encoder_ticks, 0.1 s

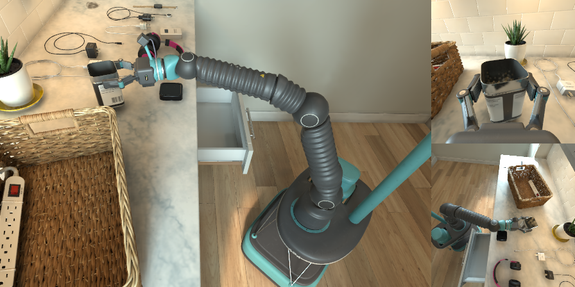R joints 63 21 66 -104 -28 -76, 503 -647 1028, 81 -59 -7, -59 -81 0, 76. Torso joints 151. Camera 808 -12 1485, -54 -40 -74, -66 75 8
2769,2292,2795,869,1729,1180,76,151

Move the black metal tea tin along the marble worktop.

2760,2211,2912,932,1748,1109,66,151
